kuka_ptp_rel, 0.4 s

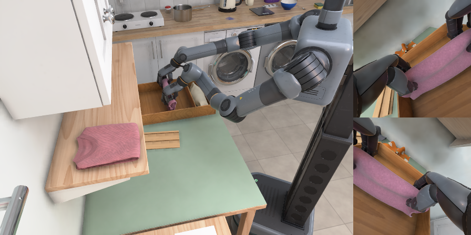R joints 64 16 -56 35 76 -37 -17, 774 -65 901, 5 8 -100, 80 59 9, 7, tips 18 34 123, 25 59 125, 6 57 124, -14 43 56. L joints 42 11 -49 67 -3 -83 90, 675 67 901, 9 2 -100, -80 -60 -9, 10, tips 17 -33 123, 25 -60 124, 6 -58 124, -14 -43 57. Torso joints 739. Base. Camera 128 1015 1699, 36 -68 -64, -90 -44 -5

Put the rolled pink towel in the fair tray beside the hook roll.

R: PTP_REL {A1 -0.52, A2 -0.29, A3 0.11, A4 -0.65, A5 0.24, A6 0.06, A7 -0.72}
R: GRIP(0.0)
L: PTP_REL {A1 -0.55, A2 -0.43, A3 -0.19, A4 -0.58, A5 0.02, A6 0.57, A7 0.34}
L: GRIP(0.2)
